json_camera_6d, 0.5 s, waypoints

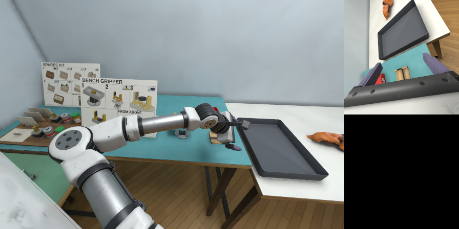R 268 83 556, 73 35 59, -9 90 -42, 110. Base. Camera 1388, 0 -79 -61
{"arm": {"position": [0.268, 0.083, 0.556], "rotation": [0.682, -0.254, -0.686, -0.088, 0.902, -0.422], "gripper": 0.110}, "base": [0.000, 0.000, 0.000]}

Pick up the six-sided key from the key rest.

{"arm": {"position": [0.219, 0.081, 0.589], "rotation": [0.791, -0.177, -0.586, -0.073, 0.923, -0.378], "gripper": 0.110}, "base": [0.000, 0.000, 0.000]}
